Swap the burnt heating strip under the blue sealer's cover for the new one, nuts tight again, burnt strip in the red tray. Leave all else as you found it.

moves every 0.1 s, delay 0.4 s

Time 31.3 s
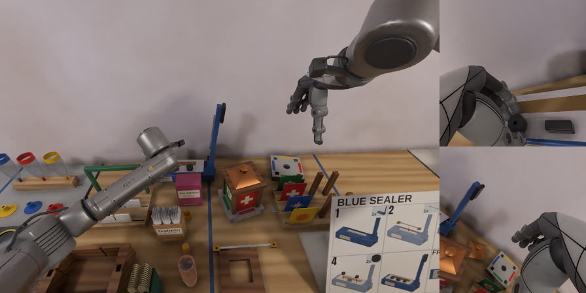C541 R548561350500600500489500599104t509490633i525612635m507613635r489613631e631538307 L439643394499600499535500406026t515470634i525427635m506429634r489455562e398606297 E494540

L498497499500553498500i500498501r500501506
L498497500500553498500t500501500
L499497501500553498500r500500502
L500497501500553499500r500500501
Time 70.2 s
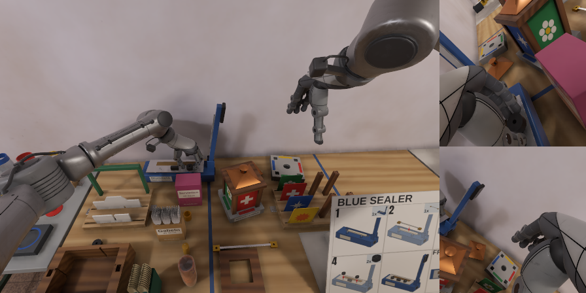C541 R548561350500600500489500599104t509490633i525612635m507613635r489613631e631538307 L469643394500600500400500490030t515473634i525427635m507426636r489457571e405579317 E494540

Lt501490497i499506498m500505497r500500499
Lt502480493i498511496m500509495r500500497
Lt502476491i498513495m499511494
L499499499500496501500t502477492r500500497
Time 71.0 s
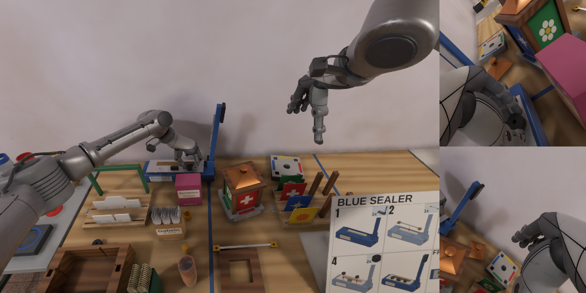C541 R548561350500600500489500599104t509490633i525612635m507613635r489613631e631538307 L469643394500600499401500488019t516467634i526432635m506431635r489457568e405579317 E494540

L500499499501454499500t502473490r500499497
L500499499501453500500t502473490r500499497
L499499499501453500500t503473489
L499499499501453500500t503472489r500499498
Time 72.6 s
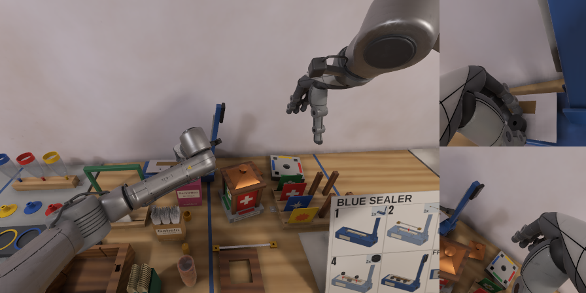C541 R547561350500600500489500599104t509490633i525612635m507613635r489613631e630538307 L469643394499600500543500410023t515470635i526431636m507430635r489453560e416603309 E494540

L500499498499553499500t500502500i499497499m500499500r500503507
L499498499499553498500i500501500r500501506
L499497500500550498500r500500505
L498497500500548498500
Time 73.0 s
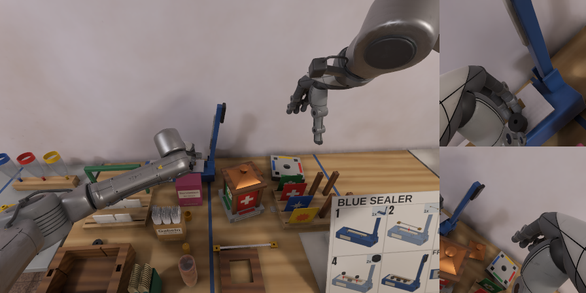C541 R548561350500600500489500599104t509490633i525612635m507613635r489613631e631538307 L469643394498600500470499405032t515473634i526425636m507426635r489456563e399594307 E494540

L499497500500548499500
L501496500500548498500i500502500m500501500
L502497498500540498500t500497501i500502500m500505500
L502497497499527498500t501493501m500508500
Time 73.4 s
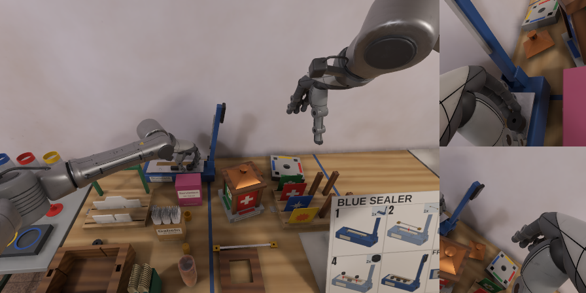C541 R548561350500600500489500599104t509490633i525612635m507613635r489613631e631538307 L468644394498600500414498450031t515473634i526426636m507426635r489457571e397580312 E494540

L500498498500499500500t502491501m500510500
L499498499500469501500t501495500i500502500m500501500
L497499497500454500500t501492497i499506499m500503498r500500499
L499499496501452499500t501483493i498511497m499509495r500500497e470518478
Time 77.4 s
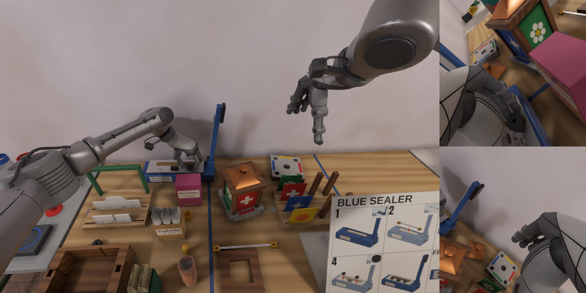C541 R548561350500600500489500599104t509490633i525612635m507613635r489613631e631538307 L469643394500600501400500502025t515469634i525425635m507431636r489457571e409577319 E494540

L501499498501452499500t501483494i499509498m499512495r500500497e490531481
L502498498501451499500t501485495m500512495r500500497
L502498498502450499500t501484495i499509498m500512495r500500497
L502498499502448500500t501483495r500500497
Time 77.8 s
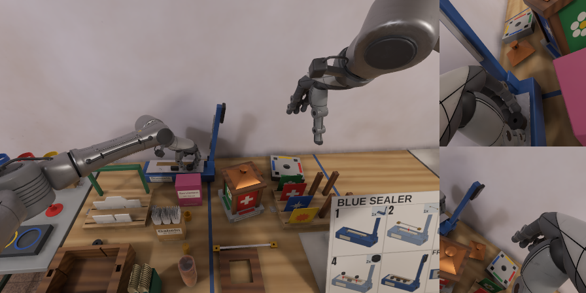C541 R548561350500600500489500599104t509490633i525612635m507613635r489613631e631538307 L468643394499600499419498442020t516465633i525428635m506430635r489457569e396582311 E494540

L502498499501448500500t501483495r500500497
L501498499501448501500t501482494m499511496r500499497
L501498500501448501500t501482494r500499497e549514510
L501498500501451501500t500488497i499505499m500507498r500500499
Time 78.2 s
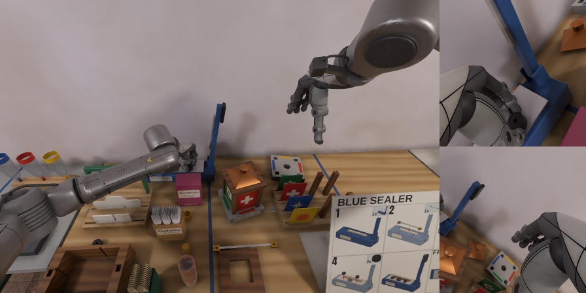C541 R548561350500600500489500599104t509490633i525612635m507613635r489613631e631538307 L469643394500600499479499402019t516466633i525430635m507432635r490457565e400596306 E494540

L501498500501463501500t500497499i500501500m501501499r500501501
Lt500499500i500499500m501499500r500501502
L500498500500514501500t500499500i500499500m500499500
L499499499500539501500t500499500i500498500m500499500e460491494
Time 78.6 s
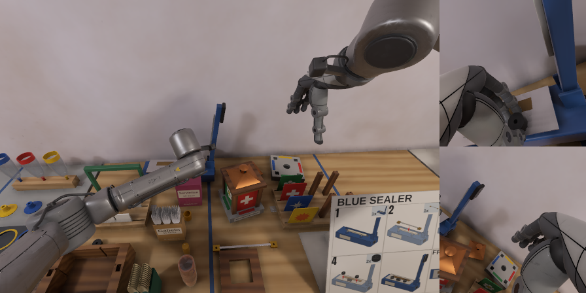C541 R548561350500600500489500599104t509490633i525612635m507613635r489613631e631538308 L469643394501600500550499414019t516467634i525431635m506433635r489456562e418603309 E494540

L498499498500550500500t500500499i500498500m500499499
L498499498500552499500t500502499i500497500m500497499
L499499499500552499500
L499498499500552499500i500499500e466470501
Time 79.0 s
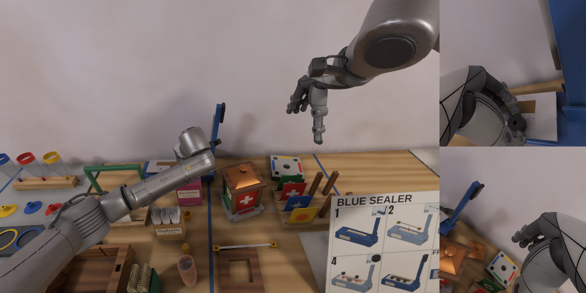C541 R548561350500600500489500599104t509490633i525612635m507613635r489613631e630538307 L469643394499600500540500408023t515469634i525429635m507431636r490457564e415602308 E494540

L499497499500552499500m500497500r500500503
L498497500500552498500t500501501r500500505
L498498500499550498500
L498497500499547499500t500501501r500500503e515476519
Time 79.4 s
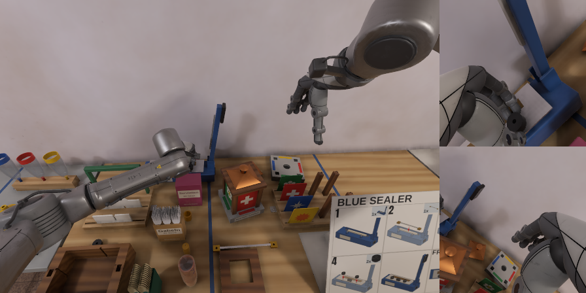C541 R548561350500600500489500599104t509490633i525612635m507613635r489613631e631538307 L469643394498600500465499406027t515471633i525426635m507428635r490457564e398594307 E494540

L500497500500547499500t500501500i500499500r500500502
L501497500500547499500t500499500i500499500m500501500r500500502
L502496499499538498500t501495500i500499500m500504500
L502497498499522499500t501492500m500508500
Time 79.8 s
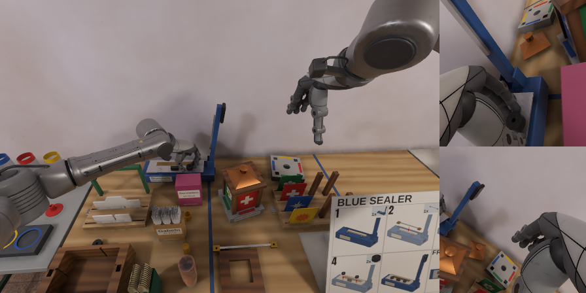C541 R548561350500600500489500599104t509490633i525612635m507613635r489613631e631538307 L468643394498600500408498461030t515472634i525426635m507426635r490457569e397580313 E494540

L500498498499492500500t502490500m500510500
L498499498500465501500t500500499m500499500
L498499497500453500500t501492497i500504499m499501498r500500499
L499500496500452499500t501485495i499508499m499507496r500500497e473518479
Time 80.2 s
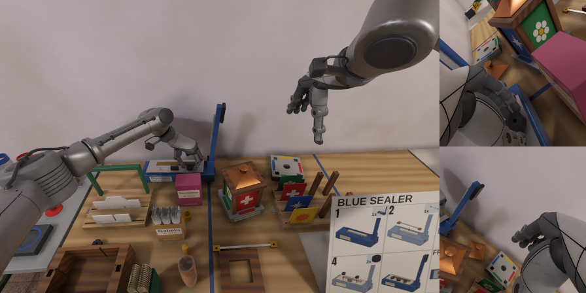C541 R548561350500600500489500599104t509490633i525612635m507613635r489613631e631538307 L469643394500600500400500504025t515468634i525424635m507430635r489457571e409577319 E494540

L501499497501452499500t501482494i499509498m500509496e486528480
L502499498502451499500t501484495i499508498m500508497r500500497
L502499498502450499500t501483494i499509498m500509497r500500497
L502499499501449500500t501483494r500500497
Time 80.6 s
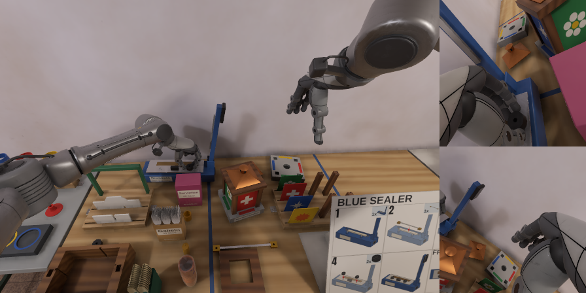C541 R548561350500600500489500599104t509490633i525612635m507613635r489613631e631538307 L468643394499600499415498448020t516464633i525426635m506430634r489457570e397581312 E494540

L502499500501448500500t501483494r500500497
L502499500501448500500t501482494m500507498r500499497
L502499500501448501500t501481494r500499497
L501499501501448501500t501484495i499506499m500505498e552511512
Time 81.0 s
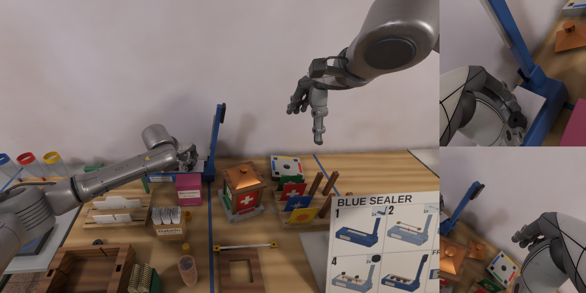C541 R548561350500600500489500599104t509490633i525612635m507613635r489613631e631538307 L469643394500600499471499404018t516464633i525428635m507432634r490457566e399594306 E494540

L501499501501458501500t500493498i500502499m500502499r500501500
L500499500500471501500t500499500i500499500m500499500r500501502
L500499500500484501500t500500499
Lt500500499i500498500m500499499
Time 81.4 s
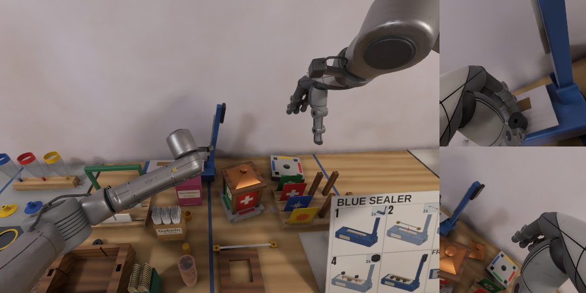C541 R548561350500600500489500599104t509490633i525612635m507613635r489613631e631538308 L469643394501600500545499411019t516466634i525429635m507433634r489456562e416603309 E494540

hold
Lt500501500i500497500m500497500
L499499499500501500500i500499500
L499499499500517500500
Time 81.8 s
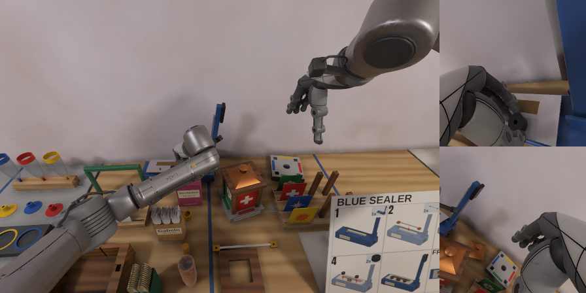C541 R548561350500600500489500599104t509490633i525612635m507613635r489613631e631538307 L469643394500600500567500426023t515468634i525428635m507431634r490457564e425604310 E494540

L498499499500537500500t500499500i500502500e460494494
L497499499500549500500t500501500r500500501
L497499498500552499500m500499500
L498499498500552499500e457480494
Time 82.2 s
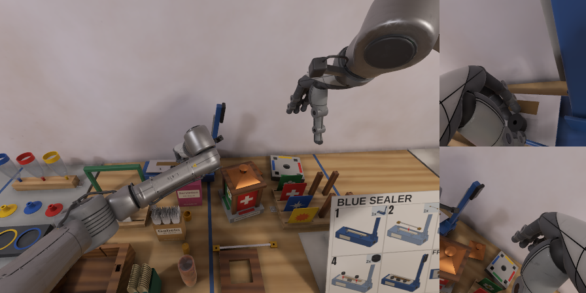C541 R548561350500600500489500599104t509490633i525612635m507613635r489613631e630538307 L469643394500600500554500416026t515469634i525426635m507428634r490457564e422604310 E494540

L500498499500552499500r500500501
L500497500500553498500t500501500i500499500r500500503
L499498499500552498500
L498498499500550498500t500502501i500499501m500499501r500500503
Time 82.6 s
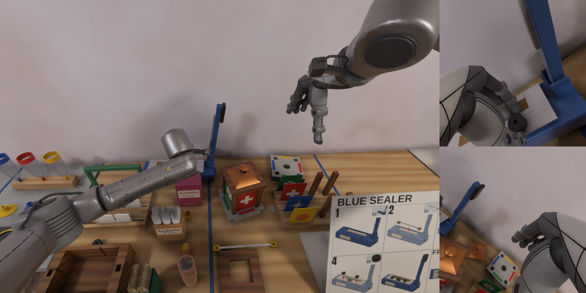C541 R548561350500600500489500599104t509490633i525612635m507613635r489613631e631538307 L469643394499600499491499400027t515470634i525428635m507427634r490457565e403598307 E494540

L498498500499548499500i500499501r500500503
L498497501499548499500r500500503
L500496500500549499500t500499500i500501500
L502496498500542498500t501495500m500504500
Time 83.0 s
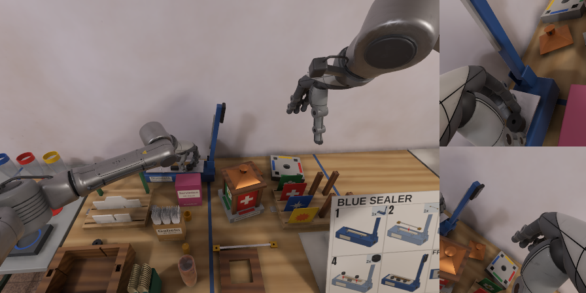C541 R548561350500600500489500599104t509490633i525612635m507613635r489613631e631538307 L469643394499600500425499434029t515472634i525427635m507427635r489457568e395584310 E494540

L502497498499531498500t501492500m500507500
L500498498499505500500t502490500m500510500
L499498498500473501500t501495500m500500499
L498499497500455501500t500495498i500503499m500502498
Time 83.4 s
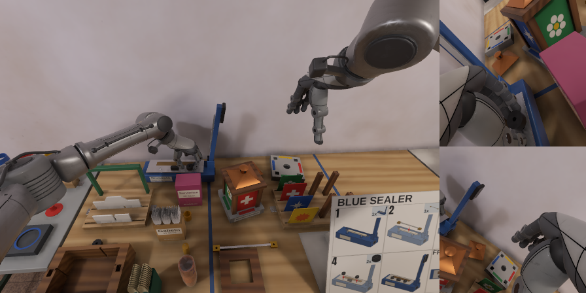C541 R548561350500600500489500599104t509490633i525612635m507613635r489613631e631538307 L468643394499600501400499494028t515471634i525426636m507427635r489457571e406577318 E494540

L499499496500451499500t501488495i499507498m499507496r500499498e468515479
L501499497501451499500t502481493i499511497m499513495r500500497e481526479
L502499498501452499500t501481493i499511497r500500497
L502498498502451499500t501482494r500500497
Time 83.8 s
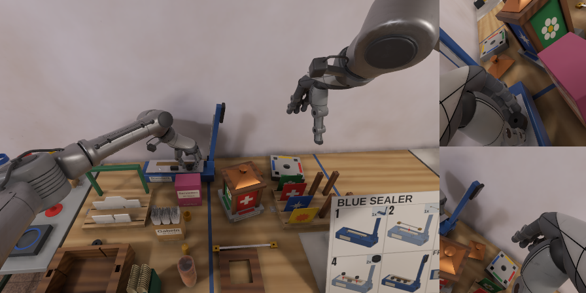C541 R548561350500600500489500599104t509490633i525612635m507613635r489613631e631538307 L468643394498600499405498470021t516466635i525427635m507429635r489457571e400578315 E494540

L502498498502449499500t501481494m500510496r500500497
L502498498501448500500t501481493r500500497
L502498499501447500500t501481493r500499497
L502498500501447501500t501481493r500499497
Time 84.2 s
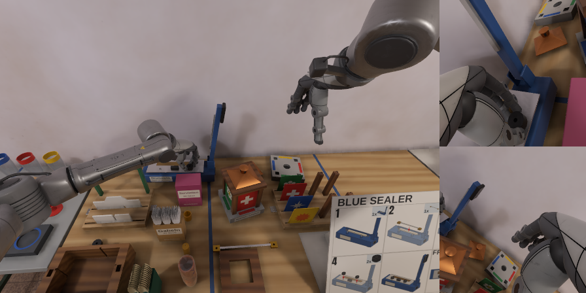C541 R548561350500600500489500599104t509490633i525612635m507613635r489613631e631538307 L468643394499600499447499415018t516465634i526429635m507432635r489456567e396589307 E494540

L502498500501448501500t501480493i499508498r500499497
L501498500501454501500t501488497i499504499m500505498r500500499e549507511
L501498500501465501500t500498500i500499500m500500499r500501502
L500498500501488501500t500499500m500499500
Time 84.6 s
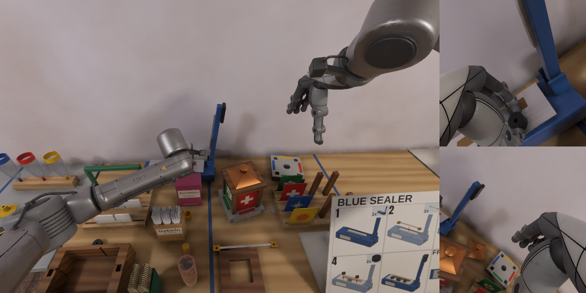C541 R548561350500600500489500599104t509490633i525612635m507613635r489613631e631538307 L469643394501600499521499402018t516466634i526430635m507433635r489455563e410601307 E494540

L500498500500520501500t500499499i500499500m500499500
L499499500500543500500t500499499i500498500m500499500e457491494
L498499499500551500500t500500499m500499500
L498498498500553499500t500502500i500496500m500496500
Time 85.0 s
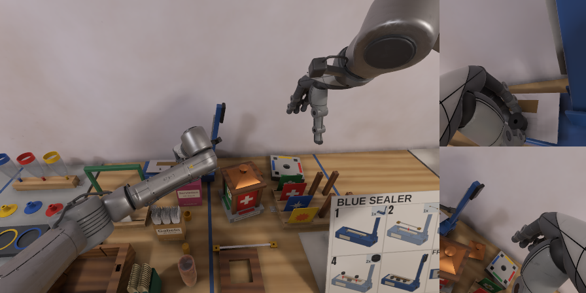C541 R548561350500600500489500599104t509490633i525612635m507613635r489613631e630538307 L469643394500600500563500422021t515468635i526429635m507431635r489456564e423604310 E494540

L499498499500553499500t500502500i500498500e461476496
L499498499500553499500i501500500
L499498499500552498500t500502500i500501500m500499500r500500503
L498498500500551498500t500502500m500499500r500500505
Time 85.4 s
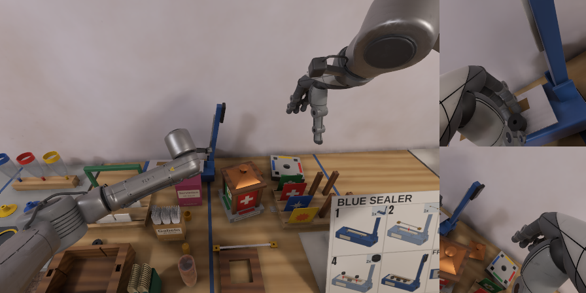C541 R548561350500600500489500599104t509490633i525612635m507613635r489613631e631538307 L469643394499600499499499400025t515469634i526427635m507429635r489456564e405599307 E494540

L498497501500549498500r500500505
L499497501500548499500r500500504
L500497500499548499500i500499500
L501497499499546499500t500498500i500498500m500502500
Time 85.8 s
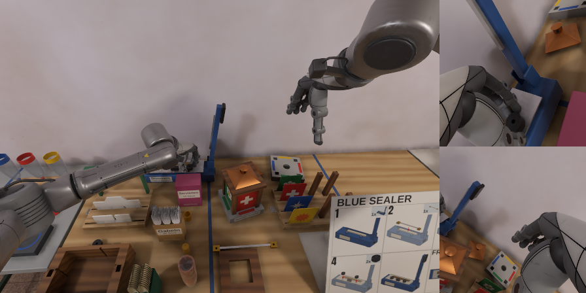C541 R548561350500600500489500599104t509490633i525612635m507613635r489613631e631538307 L469644394498600500430498429029t515472634i526427635m507426635r489456567e395585309 E494540

L502497498499536498500t501495500m500505500
Lt501492500m500508500
L499498498500485500500t502490500i500499500m500510500
L498498498500460501500t500497499i500502500m500501499
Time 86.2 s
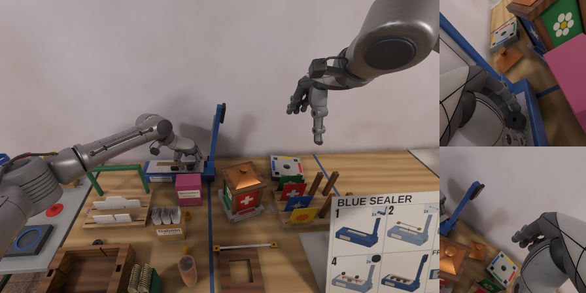C541 R548561350500600500489500599104t509490633i525612635m507613635r489613631e631538307 L468643394499600500401499489030t515472634i526425635m507426635r489456571e405578317 E494540

L498499496500452500500t501489496i499506499m499504497r500500497e463510480
L500500496500452499500t501483493i499509498m499509494e476522479
L501499498501452499500t501484494i499508498m499511495r500500497e488531480
L502498498502450499500t501484495i499508499m500512496r500500497
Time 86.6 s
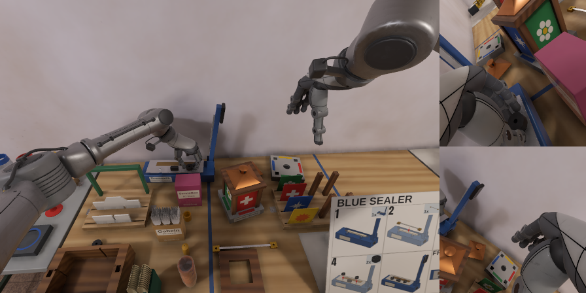C541 R548561350500600500489500599104t509490633i525612635m507613635r489613631e631538307 L468643394499600499405498468023t516467634i526425635m507430636r489456571e402578316 E494540

L502498498502449500500t501484495r500500497
L502498499501448500500t501483495r500500497
L502498499501448500500t501483494i499507498r500499497
L502498500501447500500t501482494m499510496r500499497
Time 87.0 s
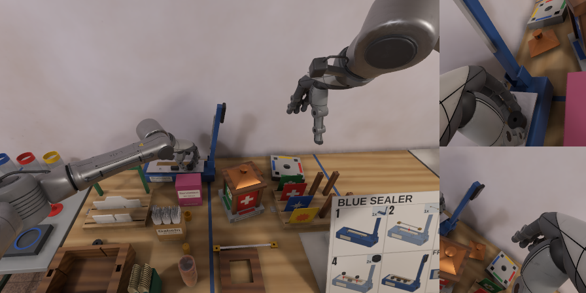C541 R548561350500600500489500599104t509490633i525612635m507613635r489613631e631538307 L468643394499600499441499419019t516465633i525428634m507431635r489456567e395588308 E494540

L501498500501447501500t501482494i499506498r500499497e549515510
L501498500501449501500t501486496i500504499m500507497
L501498500501460501500t500495499i500501500m500502499r500500501
L500498500501474501500t500499500i500499500m500499500
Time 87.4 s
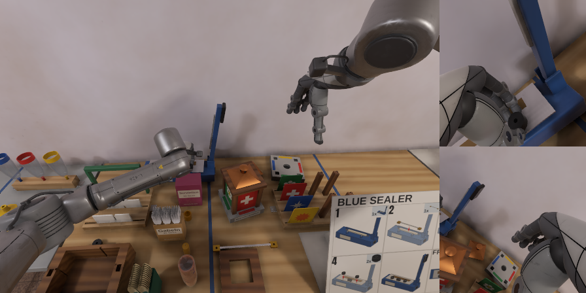C541 R548561350500600500489500599104t509490633i525612635m507613635r489613631e631538307 L469643394501600499513499401019t516466633i525430635m507432635r489455563e408601307 E494540

L500498500500487501500t500500499i500499500m500499500
L500499500500495501500t500500499i500498500m500499500
Lm500499500
L499499499t500501500i500497500m500497500
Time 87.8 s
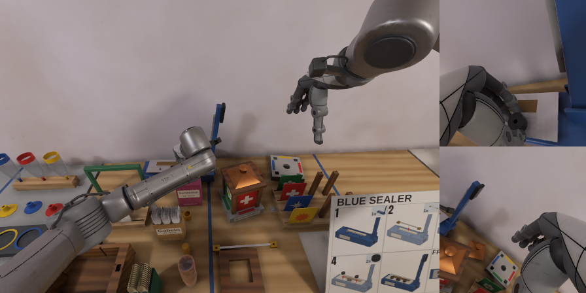C541 R548561350500600500489500599104t509490633i525612635m507613635r489613631e631538307 L469642394501600500565500424022t515468634i525429635m507431635r489455563e424604310 E494540

L499499499500504500500i500499500
L499499499500521500500e477496497
L498499499500540500500i500502500
L497499498500550499500i500501500m500499500r500501502
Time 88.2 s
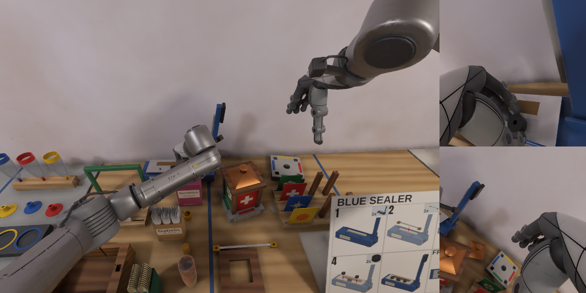C541 R548561350500600500489500599104t509490633i525612635m507613635r489613631e631538307 L469642394500600500568500427026t515470633i525427635m507429635r489455563e426604310 E494540

L498499498500553499500e451484492
L499498499500553499500t500501500i500499500m500499500r500501504
L499498499500552499500t500502501m500499500r500500505
L499498499500552498500i500499501r500500505
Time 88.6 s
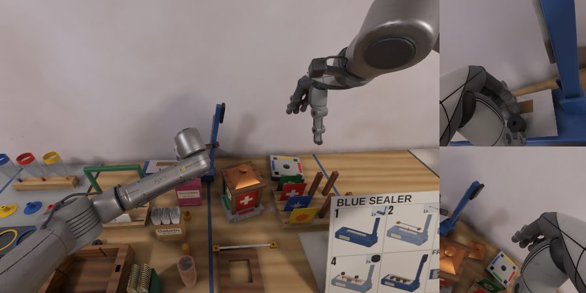C541 R548561350500600500489500599104t509490633i525612635m507613635r489613631e631538307 L469643394499600499516500401027t515470634i525428635m507427635r489456564e412602308 E494540

L498498499500552498500i500499501
L498497500500550499500t500501500r500500502
L498497500500548499500
L499497501499548499500
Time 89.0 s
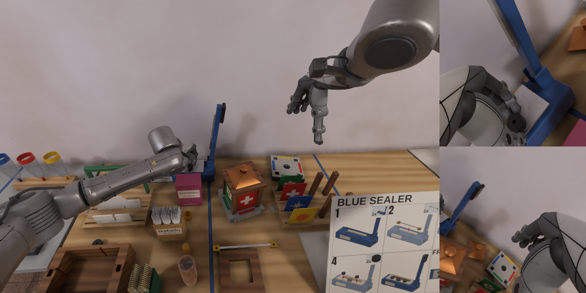C541 R548561350500600500489500599104t509490633i525612635m507613635r489613631e631538307 L469643394498600499451499413030t515472634i525427635m507426635r489456569e397591307 E494540

L500496500499548499500t500498500i500502500m500501500
L502496498499540498500t501494500i500502500m500504500
L502497498500527498500t501491500m500508500
L500498498500498500500t502490500m500510500
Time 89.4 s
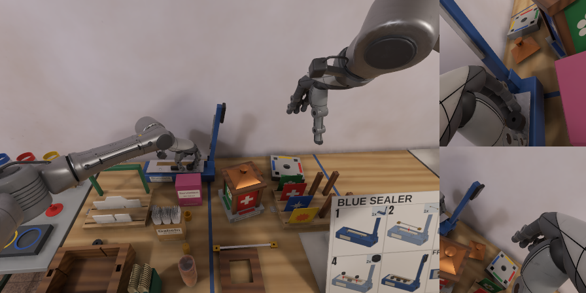C541 R548561350500600500489500599104t509490633i525612635m507613635r489613631e631538307 L468643394498600500406498466031t515473634i525425636m507426635r489456571e399579314 E494540

L499498498500469501500t500498499i500503499m500500499
L498499497500454500500t501490496i499507498m500503497r500500498
L499500497500451499500t501483493i499510497m499508495r500500497e471517479
L500499497500451499500t501481493i499511497m499511495r500500497e484527480
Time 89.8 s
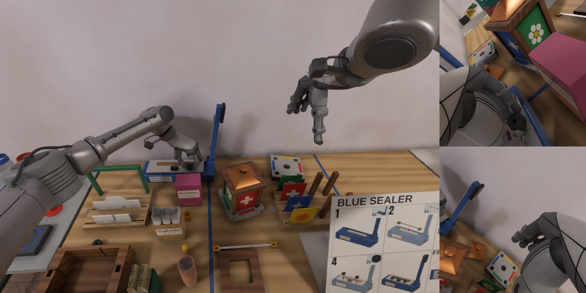C541 R548561350500600500489500599104t509490633i525612635m507613635r489613631e631538307 L468643394500600500400500500023t515468635i525427636m507431636r489456571e408577318 E494540

L501498498501451499500t501482494i499511497r500500497
L502498498502450499500t501483494i498511497r500500497
L502498499502449500500t501483494m500508497r500500497
L502498499501448500500t501482494r500500497
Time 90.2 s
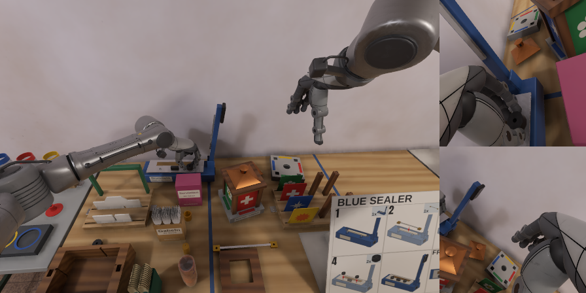C541 R548561350500600500489500599104t509490633i525612635m507613635r489613631e631538307 L468643394499600498429498430019t516465633i526429635m506431634r489456568e395584310 E494540

L501498500501447500500t501482494m501507498r500499497
L501498500501447501500t501482494r500499497
L501498500501447501500t501482494i498509498m500506498e552512512
L501498500501455501500t500491498i499504499m500503499r500501500
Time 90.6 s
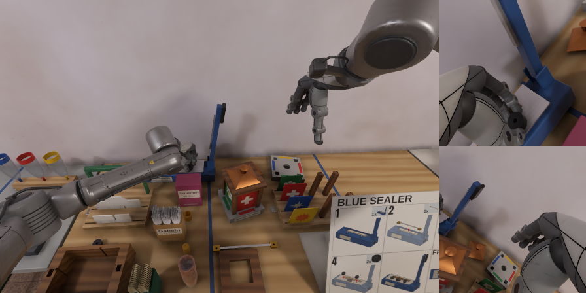C541 R548561350500600500489500599104t509490633i525612635m507613635r489613631e631538307 L469643394500600499486499401018t516466633i526430635m506432634r489456564e402597306 E494540

L500498500501469501500t500499500i500499500m499500500r500501502
L499498500500495501500t500500499m500499500
L499498500500526501500t500500499i500499500
L498499499500546500500i500499500m500499500e455490493
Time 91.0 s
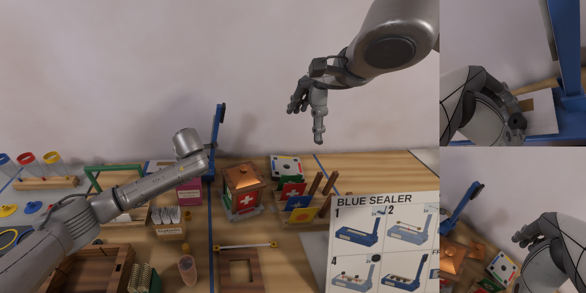C541 R548561350500600500489500599104t509490633i525612635m507613635r489613631e631538308 L469642394501600500556499417019t516467634i526431635m506433634r489455562e420603309 E494540

L498498498500552500500t500499500i500498500m500499499
L498498498500552499500t500501500i500497500m500497499
L499499499500552499500i500499500e462476497
L499498500500552499500m500499500
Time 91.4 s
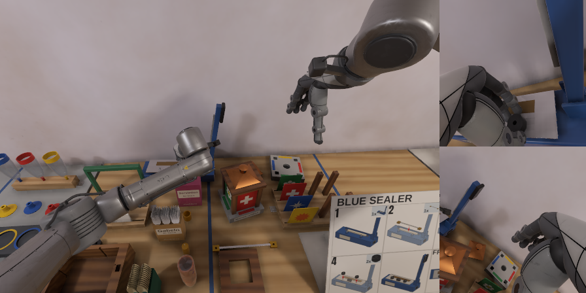C541 R548561350500600500489500599104t509490633i525612635m507613635r489613631e630538307 L469643394500600499533500406023t515470633i526429635m506431635r489456564e413602308 E494540

L499498500500552498500t500501500m500499501r500500501
L498498499500551498500t500502500i500499500m501499501r500500504
L497497500500549499500m501498501r500500506
L499497501499548499500
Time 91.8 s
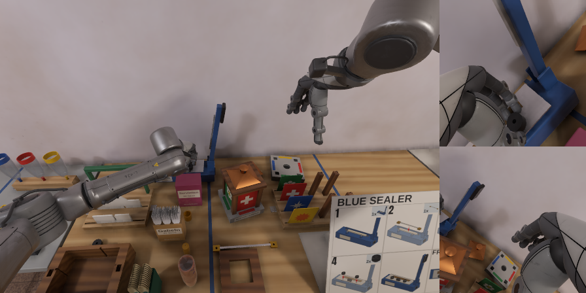C541 R548561350500600500489500599104t509490633i525612635m507613635r489613631e631538307 L469643394498600499450499414026t515470633i526427635m506428634r489456564e397592307 E494540

L500497500499548499500
L502497499499544498500t500498500i499500500m500503500r500500502
L502497498499533498500t501495501m500506500
L501498497499511499500t501492501i500499500m500509500
